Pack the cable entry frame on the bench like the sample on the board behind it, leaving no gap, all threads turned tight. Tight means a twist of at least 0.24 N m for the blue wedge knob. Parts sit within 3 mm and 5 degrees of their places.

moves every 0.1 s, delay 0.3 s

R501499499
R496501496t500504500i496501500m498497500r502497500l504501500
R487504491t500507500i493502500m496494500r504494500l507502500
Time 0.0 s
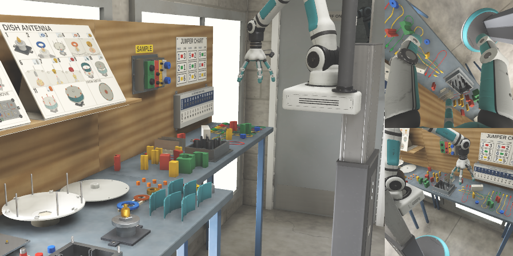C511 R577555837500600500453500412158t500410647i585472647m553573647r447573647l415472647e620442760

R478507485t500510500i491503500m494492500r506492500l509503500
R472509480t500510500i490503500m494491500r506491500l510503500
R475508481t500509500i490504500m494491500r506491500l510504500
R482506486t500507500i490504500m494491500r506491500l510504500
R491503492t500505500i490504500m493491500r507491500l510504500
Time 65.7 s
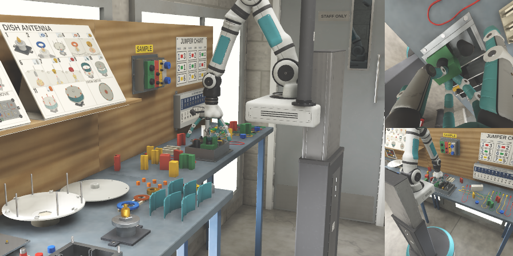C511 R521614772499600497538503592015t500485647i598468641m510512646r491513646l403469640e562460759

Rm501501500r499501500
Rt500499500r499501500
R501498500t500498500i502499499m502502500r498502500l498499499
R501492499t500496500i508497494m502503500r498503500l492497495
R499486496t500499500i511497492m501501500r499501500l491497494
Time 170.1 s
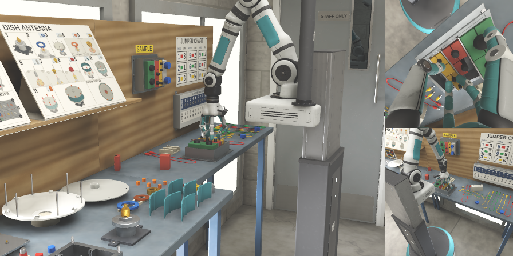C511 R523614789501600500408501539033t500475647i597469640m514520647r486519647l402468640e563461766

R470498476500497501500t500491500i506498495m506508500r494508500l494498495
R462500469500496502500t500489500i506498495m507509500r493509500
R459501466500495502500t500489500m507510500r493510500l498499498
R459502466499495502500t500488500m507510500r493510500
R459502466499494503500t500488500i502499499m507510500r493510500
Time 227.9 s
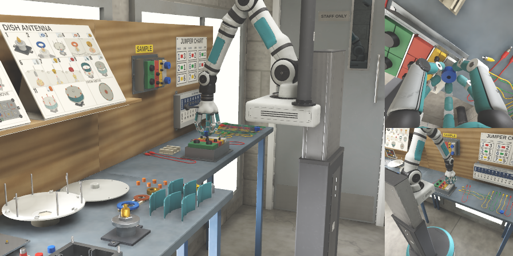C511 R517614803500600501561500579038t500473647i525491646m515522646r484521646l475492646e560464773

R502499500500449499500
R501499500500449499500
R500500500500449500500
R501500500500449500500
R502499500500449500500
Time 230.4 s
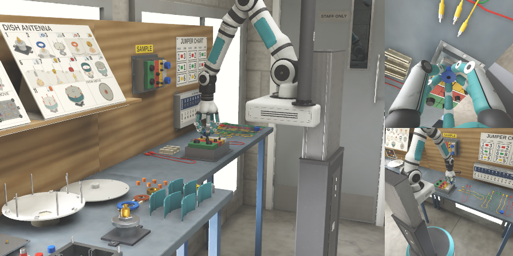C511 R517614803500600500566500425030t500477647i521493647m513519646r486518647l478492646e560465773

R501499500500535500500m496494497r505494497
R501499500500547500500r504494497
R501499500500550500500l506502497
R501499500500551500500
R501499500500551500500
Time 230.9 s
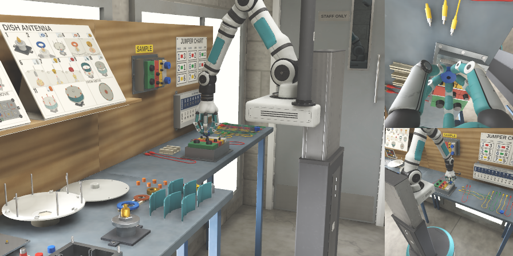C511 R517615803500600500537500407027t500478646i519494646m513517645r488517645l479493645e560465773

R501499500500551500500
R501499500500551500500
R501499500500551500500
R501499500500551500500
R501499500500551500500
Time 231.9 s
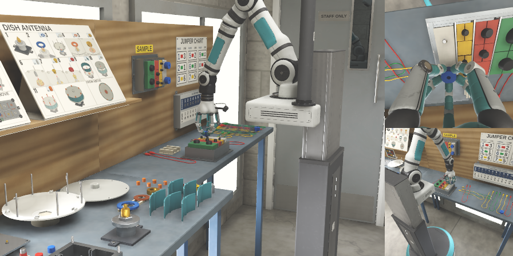C511 R517615803500600500400500499027t500479646i519494646m513517645r488517646l479493645e560465773

R502499501500551500500
R502499501500551500500
R502499500500551500500
R502499500500551500500
R502499500500551501500
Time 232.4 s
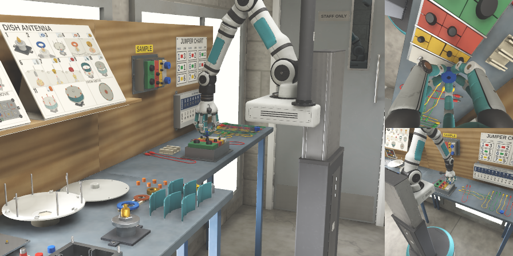C511 R517615803500600500442500582027t500479646i519494645m513518645r488517645l480493645e560465773

R502499500500551501500
R502499500500551500500
R502499500500551500500
R502499500500551500500
R502499500500551500500
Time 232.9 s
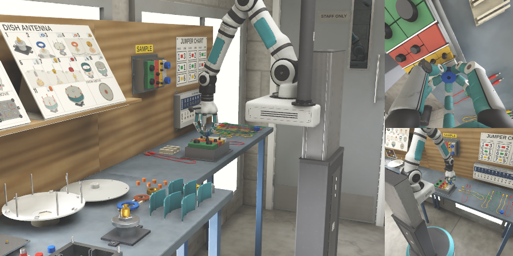C511 R517615803500600500535500594027t500479646i519494645m512518645r487517645l480493645e560465773

R502499500500551500500
R502499500500551500500t500505498i495502498m497496498r503496498l504502498
R502499500500551500500t500502499i498501499m499499499r501499499l501501499
R502499500500550500500t500499500i501500500m500501500r500501500l499500500
R502499500500536501500m500501500
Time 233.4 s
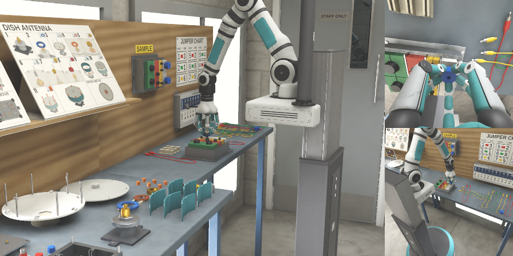C511 R517615803500600500594500534027t500479646i519494645m512518645r487517645l480493645e560465773

R501499500500515500500t500499500i501500500m500501500r499501500
R501499500500503500500t500499500i501500500m501501500l499499500
Rt500499500i502500500m501502500r498501500
R501499500500484500500m501501500r499501500
R501499500500463500500
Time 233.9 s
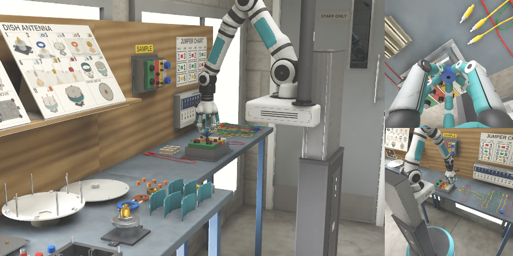C511 R517615803500600500593500464030t500476646i521493646m513519645r487518645l478493645e560465773

R501499500500452500500t500499500i502499500
R501499500500450500500t500498500m501501501r499502501l499500501
R501499500500449500500
R501499500500449500500i502499501l498500501
R501500500500449500500t500499500m501501500
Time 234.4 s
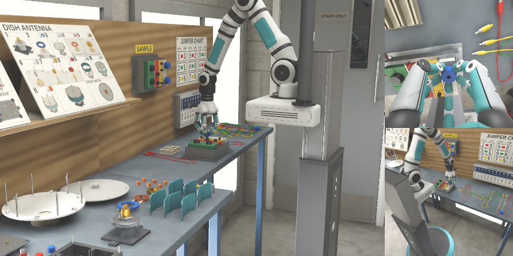C511 R517615803500600500598500518033t500475646i523493646m514520645r486519645l477492645e560465773

R501500500500449500500m501501500
R501499500500449500500r499501500l499500500
R501499500500449500500
R502499500500449500500
R502499501500449500500
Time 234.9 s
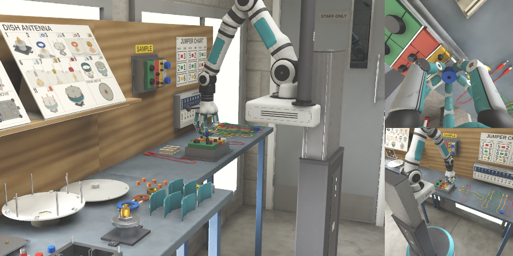C511 R517615803500600500541500591037t500473646i525492647m515521646r485521646l475492646e560465773

R501499501500449500500
R501500500500449500500
R501500500500449500500
R501499500500449500500
R501499500500449500500
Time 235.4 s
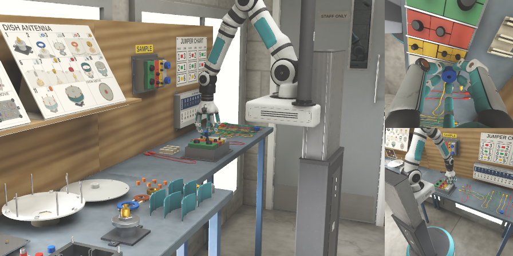C511 R517615803500600500447500585038t500473646i525492647m515522646r484522646l475492646e560465773

R501499500500449500500
R501499500500449500500
R501499500500449500500
R501499500501449500500
R501499500501449500500
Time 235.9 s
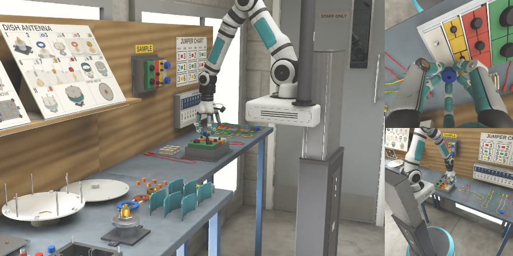C511 R517615803500600500400500505038t500473646i525492647m515522646r484522646l475492646e560465773

R501499500500449500500
R501500500500449500500
R502500500500450500500
R502499500500449500500
R501499500500449500500
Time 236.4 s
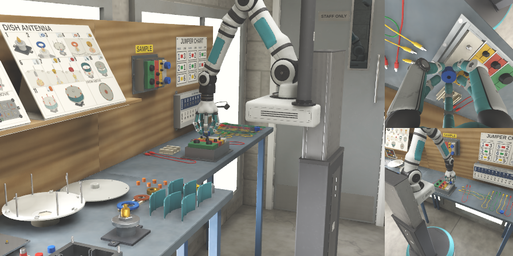C511 R517615803500600500440500420038t500473646i525492647m515522646r484522646l475492646e560465773

R501499500500449500500t500502500i498501500m500499500r501499500l501501500
R501499500500449500500t500504500i495501500m498497500r503497500l504501500
R501499500501451500500t500504500
R501499500501467500500t500504500i496501500m498497500r503497500l504501500
R501499500500487500500t500501499i498501498r501498499l502501499
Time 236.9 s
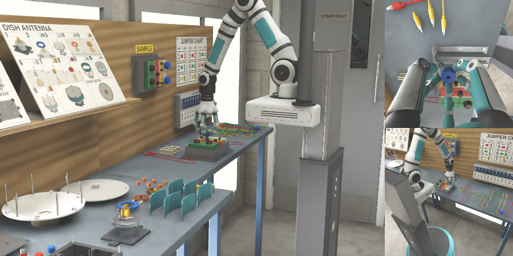C511 R517615803500600500532500405037t500474646i525492647m515521646r484521646l475492646e560465773

Rt500504498i494502496m497496497r503495497l506503497
Rt500506497i490503495m495493496r505493496l509504495
R501499500500501501500t500503498i493502497m497496497r503496497l506503497
R501499500500517501500t500502499i494501498m498497499r502497498
R501499500500538500500l505502498
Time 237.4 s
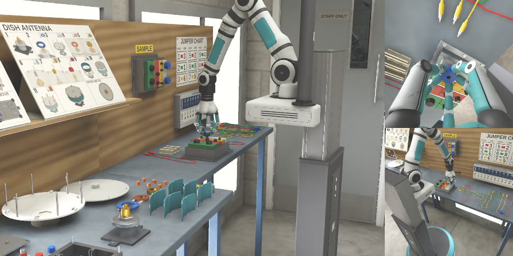C511 R517615803500600500566500425027t500478646i521494646m513518645r487518645l479492646e560465773

R501499500500549500500r502496498
R501499500500551500500t500503499i493503497m496497498r502495498l507501497
R501499500500551500500t500504498i492503496m495496497r503494497l509501496
R501499500500551500500
R501499500500551501500t500504498
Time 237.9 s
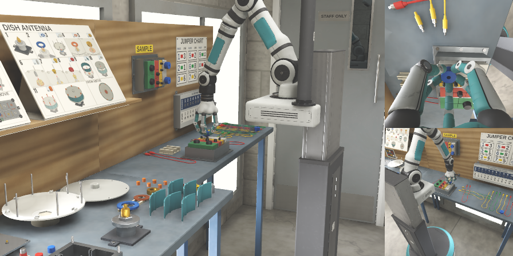C511 R517615803500600501515501401027t500478645i520493646m513517645r488518645l478493646e560465773

R501499500500551501500
R501499500500551500500
R501499500500551500500
R501499501500551501500
R502499501500551501500
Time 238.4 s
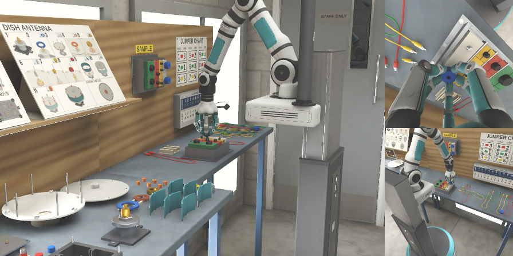C511 R517615803500600501427500432026t500479645i520494646m512517645r488517645l479493646e560465773

R502499501499551500500
R501499500499551500500r503494497
R501499500500551500500
R502499501500551500500
R502499501500551500500
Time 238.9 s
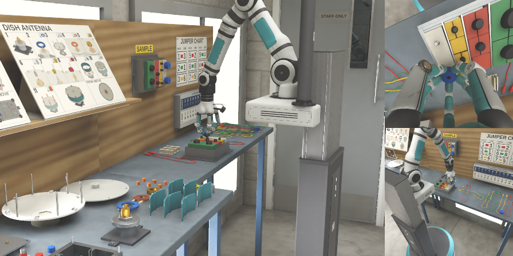C511 R517615803500600500402500521026t500479645i520494646m513517645r488518645l479493646e560465773

R502499500500552500500i491503496
R502499500500552501500
R502499500500551501500
R502499500500551500500
R502499500500551500500
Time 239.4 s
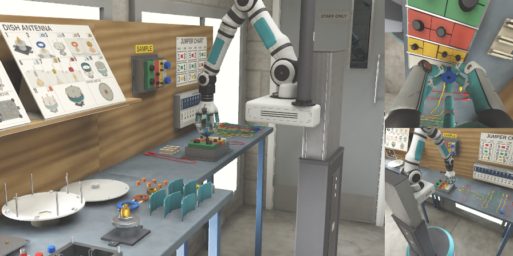C511 R517615803500600500463500593026t500479645i520494646m513517645r488517645l479493646e560465773

R502499500500551500500
R502499500500551500500
R502499500500551500500
R502499500500551500500
R502499500500551500500
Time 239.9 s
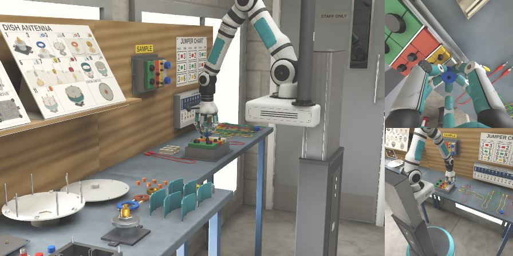C511 R517615803500600500556500583026t500479645i520494646m513517645r488517645l479493646e560465773

R502499500500551500500t500503499i494502497m497498498r502496498l505501497
R502499500500551500500t500501500i499500500m499500500r500499500l501500500
R502499500500549500500t500499500i501500500m500501500r500501500l499500500
R501499500500532501500m501501500r500501500
Rt500499500i501500500m501501500r499501500
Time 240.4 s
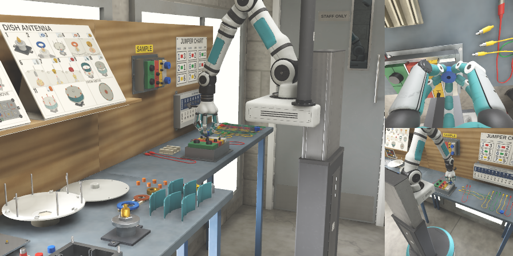C511 R517615803500600500600500501026t500479645i520494646m513517645r488517645l479492646e560465773

R501499500500502500500i501500500m501501500r499501500l499499500
R501499500500498500500t500499500i502500500m501501500
R501499500500480500500i501500500
R501499500500460500500m500501500
R501499500500451500500t500498500i502499500m501502500r499501500l499500500
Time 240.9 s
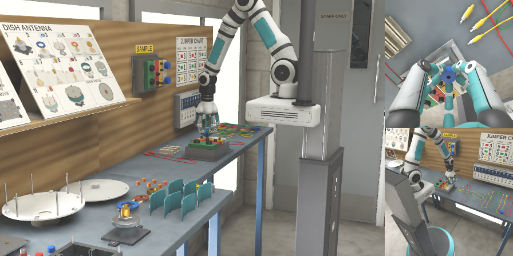C511 R517615803500600500593500464030t500477646i522493646m514518645r487519645l477492646e560465773

R501500500500449500500i502499500
R501500500500449500500t500499500l499500500
R501499500500449500500t500499500m500501501r499501501l499500500
R501499500500449500500t500499501i501499500m500501501r499502501l499500500
R501499500500449500500l499500500
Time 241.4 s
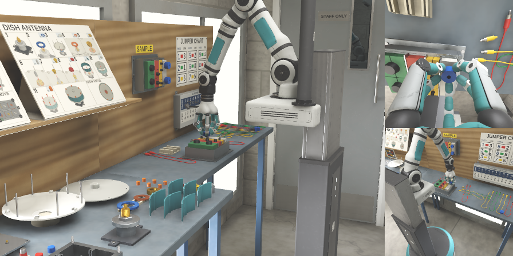C511 R517615803500600500591500541034t500475646i524493646m515520645r486520645l476492646e560465773

R501499501500449500500t500499501m501501501
R501499501500449500500r499501500
R502499500500449500500
R502499500500449500500
R501499500500449500500
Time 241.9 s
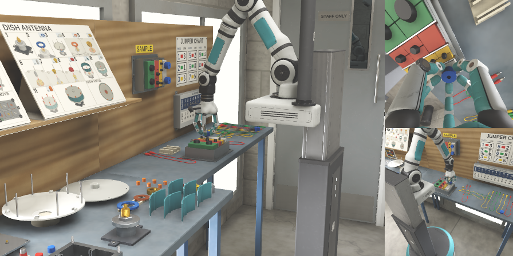C511 R517615803500600500518500598037t500474647i525492646m516522646r485521646l475491646e560465773

R501500500500449500500
R501500500500449500500
R501499500500449500500
R501499500500449500500
R501499500500449500500
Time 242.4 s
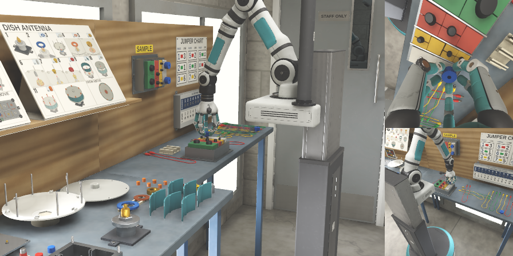C511 R517615803500600500429500571038t500473647i525492646m516522647r484522646l475491646e560465773

R501499500500449500500
R501499500501450500500
R501499500501450500500
R501500500500449500500
R501500500500449500500
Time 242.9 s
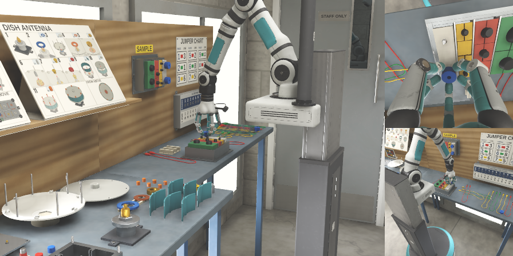C511 R517615803500600500402500482038t500473647i525492646m516522647r484522646l475491646e560465773

R501499500500449500500
R501499500500449500500
R501499500500449500500
R502499500500449500500
R501499500500449500500t500503500i498501501m498497500r501498501l502501501
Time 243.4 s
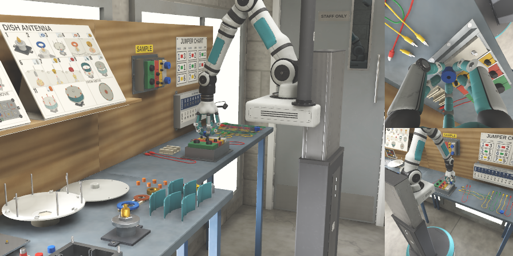C511 R517615803500600500459500409038t500473647i525492646m516522647r484522646l475491646e560465773

R501499500500449500500t500505500i496501501m497496500r502497501l504502501
R501500500500452500500t500505500i496501500m497495500r502496500l504502500
R501500500500471500500t500502499i498501499m498498499r501498499l502501499
R501499500500490500500t500505498i493502497m496494497r504494497l507502497
Rt500506497i491503496m495493496r506493496l509503496
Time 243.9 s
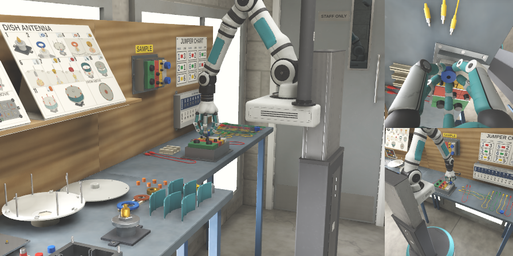C511 R517615803500600500552500415032t500477647i523492647m514519647r485520647l477492647e560465773

Rt500505498i493502497m496495497r504494497l507502497
R501499500500504501500
R501499500500522501500
R501499500500541500500
R501499500500549500500t500505498i494503497r504495497
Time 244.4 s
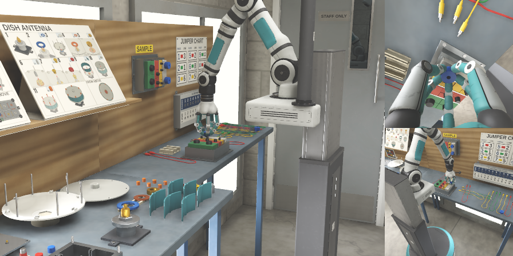C511 R517615803500600500566500424027t500479646i521493646m512517646r487517646l480493646e560465773

R501499500500551500500i493503497m496495497r504494497l508502497
R501499500500551500500t500506497i492504496m495494496r505493496l509502496
R501499500500551500500
R502499500500551500500
R502499500500551500500
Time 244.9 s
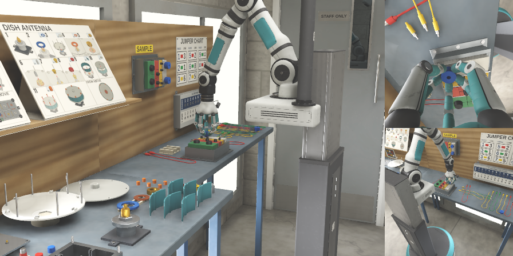C511 R517615803500600500492500400026t500479646i521493646m512516646r487518646l480494646e560465773

R501499500500551500500
R501498500500551500500
R502498500500551501500
R502499500500551501500
R501499500500551500500
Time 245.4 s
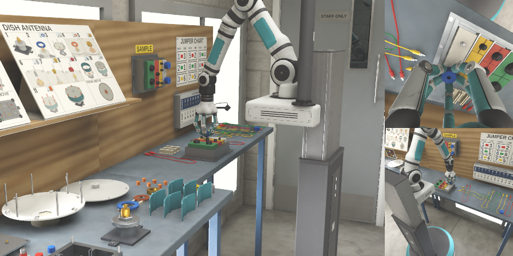C511 R517615803500600500413500450026t500479646i520493646m512516646r487518646l480494646e560465773

R501498500499551500500m494493496r505492496l509500496
R501498500500551500500
R502499500500551500500
R502499500500551501500
R502498500500552501500
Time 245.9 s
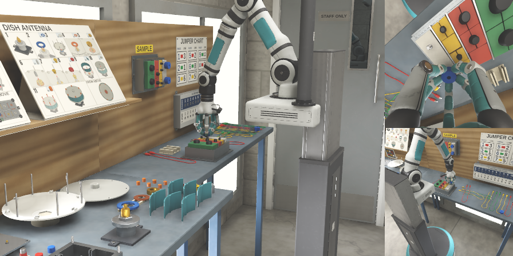C511 R517615803500600500410500543026t500479646i521493646m512517646r487518646l480494646e560465773

R502498500500552500500
R502499500499551500500
R502499500500551500500
R502499500500551500500
R501499500500551500500
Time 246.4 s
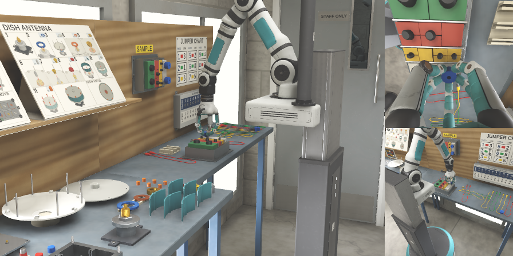C511 R517615803500600500485500599026t500479646i521493646m512517646r487517646l480494646e560465773

R502499500500551500500
R502499500500551501500
R501499500500551501500
R501498500500551500500
R501499500500551500500t500503499i495502498m497497498r502496498l505501498
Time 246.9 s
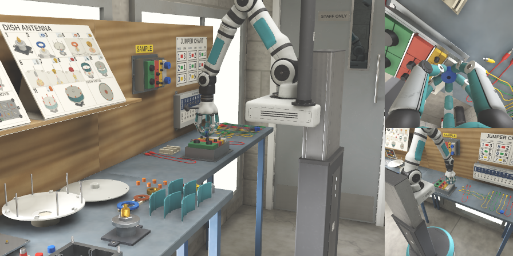C511 R517615803500600500573500568026t500479646i521493646m512516646r487517646l480493646e559465773

R501499500500551500500t500501500i499500500m500499500r500499500l501500500
R501498500500546500500t500499500i501500500m500501500r500501500l499500500
R501499500500527500500m500501500r500501500
R501499500500509500500t500499499i501500499m500501499r499501499l499499499
Rt500499500i501500500m501501500
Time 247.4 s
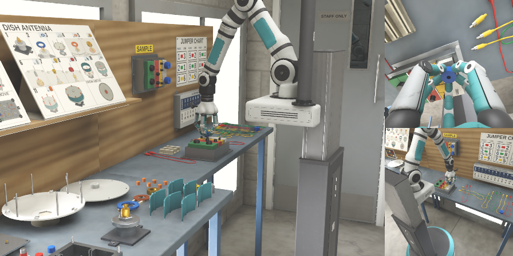C511 R517615803500600500598500479027t500478647i521492647m513516646r487518646l479493647e560465773

R501499500500495501500t500497500i503500500m502503500r498502500l497498500
R501499500500476501500l498499500
R502499500500458500500l497499500
R502499500500450500500t500499500m501502500
R501500500500449500500t500499500r499501500
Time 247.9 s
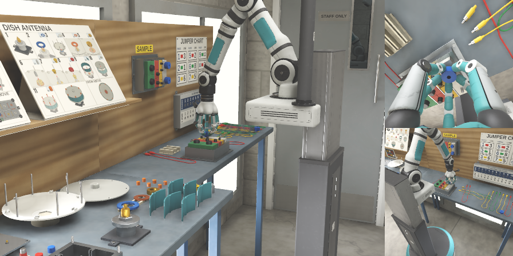C511 R517615803500600500596500471032t500476646i524492646m514519646r486519646l477492646e560465773

R501500500500449500500
R501499500500449500500r499501500
R501499501500449500500m500501501r500501501l499500501
R501499500500449500500
R501499500500449500500
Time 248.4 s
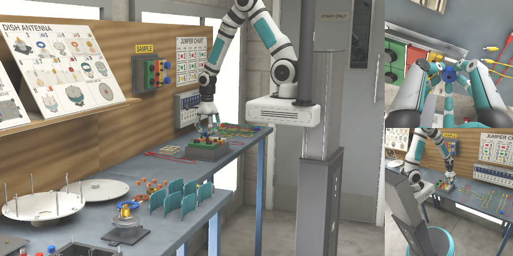C511 R517615803500600500580500561036t500474646i525492646m516521646r484521646l475492646e560465773

R501499500500449500500
R501499500500449500500
R501499500500449500500
R501500500500450500500
R501500500500450500500
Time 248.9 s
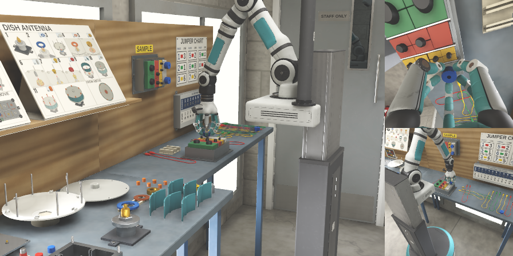C511 R517615803500600500495500600038t500473646i525492646m516522647r484522647l474492647e560465773

R501499500500449500500
R501499500500449500500
R502499500500449500500
R502499501500449500500
R501499501500449500500
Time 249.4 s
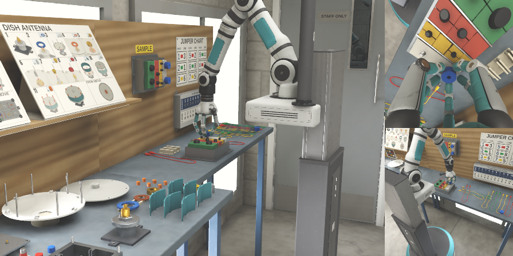C511 R517615803500600500415500553038t500473646i525492646m516522647r484522647l474492647e560465773

R501500500500449500500
R501500500500449500500
R501499500500449500500
R501499500500449500500
R501499500500449500500
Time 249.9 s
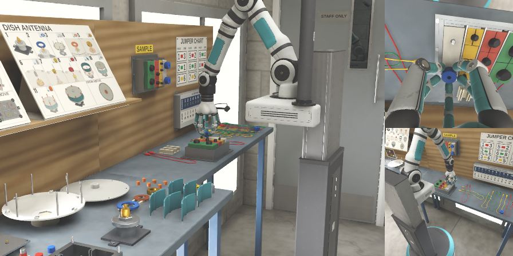C511 R517615803500600500409500460038t500473646i525492646m516522647r484522647l474492647e560465773

R501499500500449500500
R501499500500449500500
R501499500500449500500
R501500500500449501500t500503500i497501500m498496500r502497500l504501500
R501500500500449501500t500504500i495501500m497495500r503496500l505502500
